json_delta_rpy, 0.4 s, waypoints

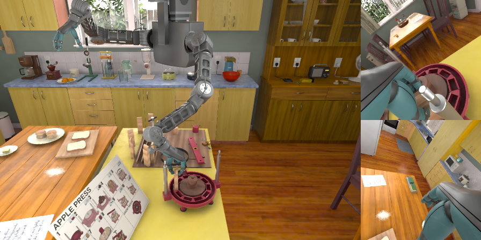R 602 -198 1525, 0 0 -100, 100 0 0, 96, tips 15 -12 123, 21 106 124, 4 106 125, -13 107 122. L 511 478 1011, 1 1 -100, 66 -75 0, 17, tips 15 -29 124, 23 -61 125, 6 -60 125, -10 -43 56. Base. Camera 1124 1054 1692, -67 -60 -44, -67 74 0

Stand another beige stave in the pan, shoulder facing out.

{"right": {"position": {"x": 0.0, "y": 0.0, "z": 0.1}}, "left": {"position": {"x": -0.1, "y": -0.1, "z": -0.3}, "grip": 0.24, "thumb": {"thumb_x": -0.1, "thumb_y": 1.3, "thumb_z": 0.0}, "index": {"index_x": 0.0, "index_y": -4.3, "index_z": -0.1}, "middle": {"middle_x": 0.0, "middle_y": -5.3, "middle_z": -0.1}, "ring": {"ring_x": 0.0, "ring_y": 1.0, "ring_z": 5.0}}}
